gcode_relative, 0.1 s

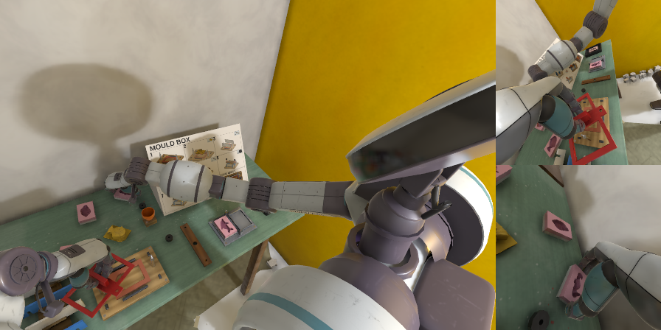R 879 76 29, 21 -30 -93, 81 58 0, 80, tips 21 8 153, 30 108 155, 6 108 154. L 501 321 216, -1 0 -100, -35 94 1, 6, tips 21 -45 153, 30 -71 154, 6 -72 154. Camera 92 336 936, 43 -60 -68, -71 -68 15

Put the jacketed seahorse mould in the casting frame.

T1 G91 G1 X0.0 Y-0.1 Z2.4 A0.0 B0.0 C0.0 S61.8
T1 M100 (thumb) 0.0 3.8 -0.5
T1 M100 (index) 0.0 -2.2 0.0
T1 M100 (middle) 0.0 -1.5 -0.5
T2 G91 G1 X0.0 Y0.0 Z0.0 A0.0 B0.0 C0.0 S0.0
